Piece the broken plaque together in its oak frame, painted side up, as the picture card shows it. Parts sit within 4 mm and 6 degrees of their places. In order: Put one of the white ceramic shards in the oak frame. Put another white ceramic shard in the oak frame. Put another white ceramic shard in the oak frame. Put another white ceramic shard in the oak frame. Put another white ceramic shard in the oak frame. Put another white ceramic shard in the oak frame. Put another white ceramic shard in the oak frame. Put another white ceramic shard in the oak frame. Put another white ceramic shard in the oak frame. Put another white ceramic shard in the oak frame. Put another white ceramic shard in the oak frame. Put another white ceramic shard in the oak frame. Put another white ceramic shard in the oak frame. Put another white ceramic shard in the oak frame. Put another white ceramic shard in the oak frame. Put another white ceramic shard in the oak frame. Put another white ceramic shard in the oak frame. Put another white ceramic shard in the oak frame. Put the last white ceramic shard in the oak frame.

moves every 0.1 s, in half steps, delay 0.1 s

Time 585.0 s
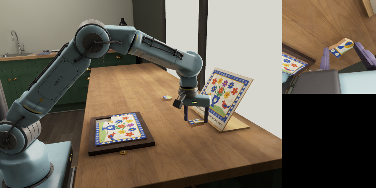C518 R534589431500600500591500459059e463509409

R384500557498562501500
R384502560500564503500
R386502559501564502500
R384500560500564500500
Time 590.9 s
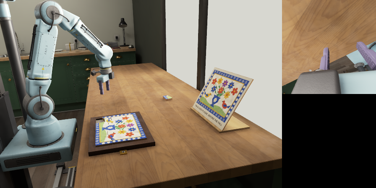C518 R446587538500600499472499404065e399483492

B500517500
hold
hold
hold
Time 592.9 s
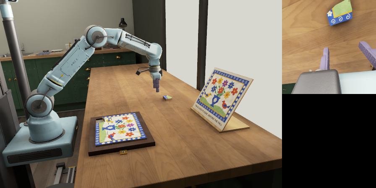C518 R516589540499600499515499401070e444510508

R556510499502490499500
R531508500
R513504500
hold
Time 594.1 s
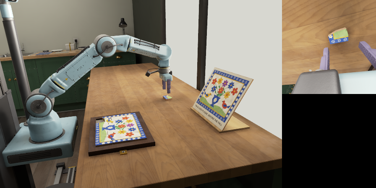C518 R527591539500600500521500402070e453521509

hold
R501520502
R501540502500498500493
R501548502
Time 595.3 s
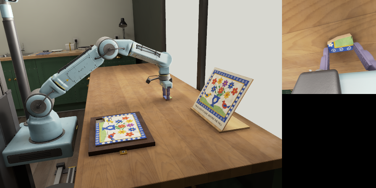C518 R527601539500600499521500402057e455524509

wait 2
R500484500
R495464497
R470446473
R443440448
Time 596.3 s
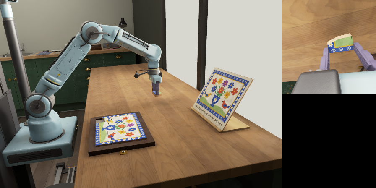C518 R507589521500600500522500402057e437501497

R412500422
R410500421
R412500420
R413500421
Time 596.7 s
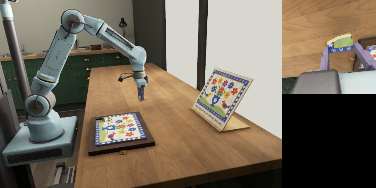C518 R490589507500600500522500402057e426493490

R410500421
R410500421
R413500421
R413502421
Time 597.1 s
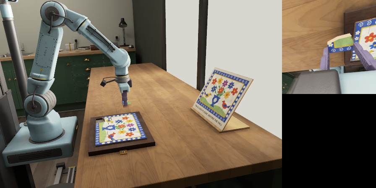C518 R470589490500600500522500402057e410485484

R412504422
R414506425
R425512432
R440516445
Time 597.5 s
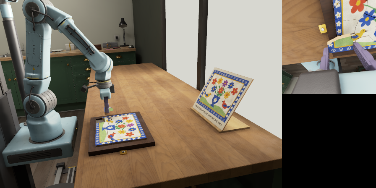C518 R452590473500600500522500402057e395481480

R462516466
R478512482
R492506491
hold
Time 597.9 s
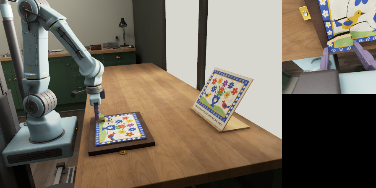C518 R444593466499600500522500402057e391480479

hold
hold
R501504502
R501508502
R501512502
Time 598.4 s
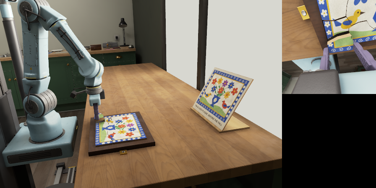C518 R444593466499600500522500402057e391480479

R500512500
R502510499
hold
R504500499
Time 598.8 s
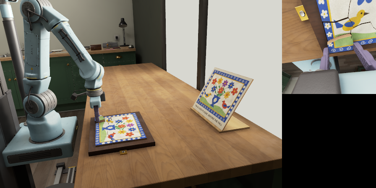C518 R444596466499600500522500402057e394481478

R504500499
R504504499
R502508499
R498506501
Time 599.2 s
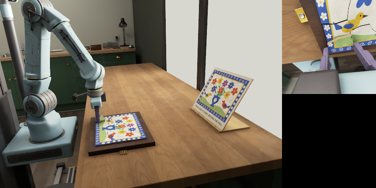C518 R445596466499600500522500402057e395481478

R498504504500500500510
R500500503500500500506
R500500500
hold
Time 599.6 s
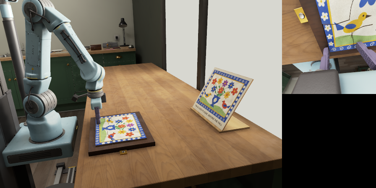C518 R445597467499600500522500402067e396481478

hold
hold
R500486500
R501468502500500500503
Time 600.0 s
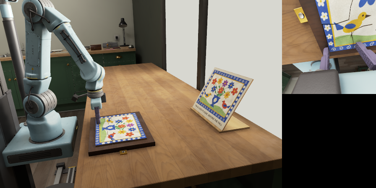C518 R445597467499600500522500402063e396481478

R510436502
R520410502500498500504
R523394502
R524396504500500500503
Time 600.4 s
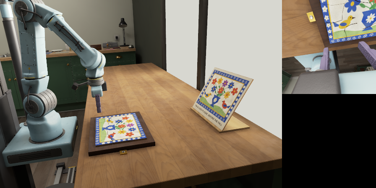C518 R448581467500600500523500403069e386479480

R521410504
R517424502
R511448501
R508470501
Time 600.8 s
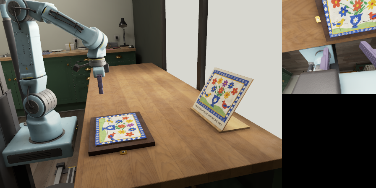C518 R452563467500600499522499403072e378479482

hold
hold
R500500500
hold
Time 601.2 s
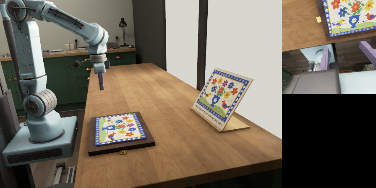C518 R453560468499600499522500403072e378479482

hold
hold
hold
hold
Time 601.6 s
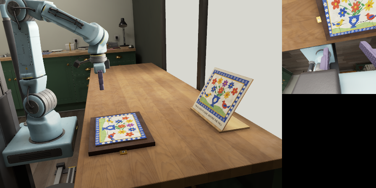C518 R453560468499600500522500403072e377479482

hold
hold
hold
hold
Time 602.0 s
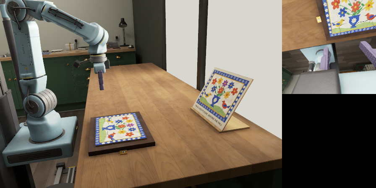C518 R453560468499600500522500403072e377479482

done
